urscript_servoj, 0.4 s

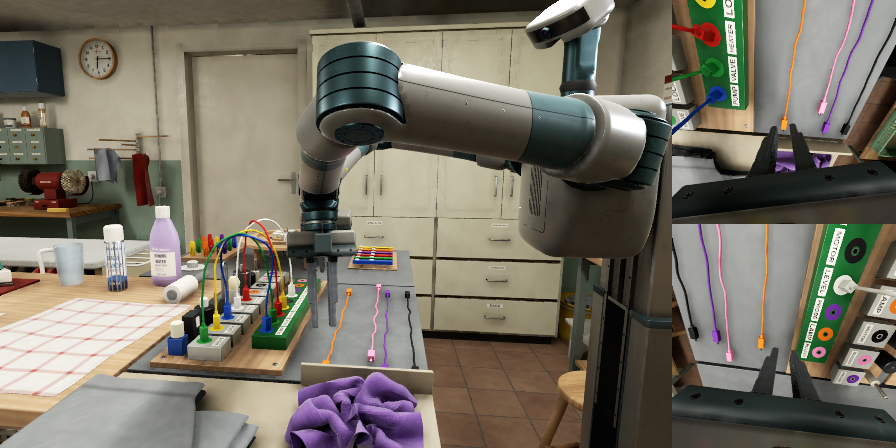R joints 102 25 -117 102 -89 82 -16, 594 -178 84, 1 -28 -96, 100 2 0, 22. L joints 102 30 -116 109 -86 84 3, 540 205 84, -8 27 -96, -96 -29 0, 22. Torso joints 731. Base. Camera 405 964 387, 14 -98 -16, -99 -15 0
servoj([1.7800, 0.4330, -2.0396, 1.7788, -1.5472, 1.4377, -0.2840]) # right
rq_move(211) # right
servoj([1.7742, 0.5299, -2.0249, 1.9093, -1.5038, 1.4714, 0.0508]) # left
rq_move(212) # left
set_torso([0.731])
set_base([0.000, 0.000, 0.0000])

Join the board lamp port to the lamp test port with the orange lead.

servoj([1.7674, 0.2995, -2.1502, 1.8386, -1.5801, 1.5954, -0.1011]) # right
servoj([1.7505, 0.3659, -2.1382, 1.8807, -1.5671, 1.6295, -0.0152]) # left
